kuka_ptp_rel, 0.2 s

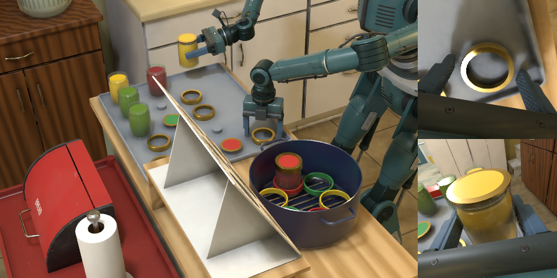R joints 69 59 -93 105 -14 -56 -76, 619 -317 130, 97 -15 -19, -16 -99 -1, 67. L joints 94 14 -117 69 -77 68 102, 548 84 24, 1 1 -100, -78 63 0, 86. Torso joints 431. Base. Camera 1271 1411 1141, -31 -74 -60, -91 41 -5

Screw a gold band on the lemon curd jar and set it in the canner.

R: PTP_REL {A1 1.53, A2 -0.84, A3 1.00, A4 4.90, A5 3.35, A6 -5.21, A7 -3.56}
R: GRIP(54.5)
L: PTP_REL {A1 -0.29, A2 -0.20, A3 -0.16, A4 -0.23, A5 -0.29, A6 -0.23, A7 0.10}
L: GRIP(59.8)
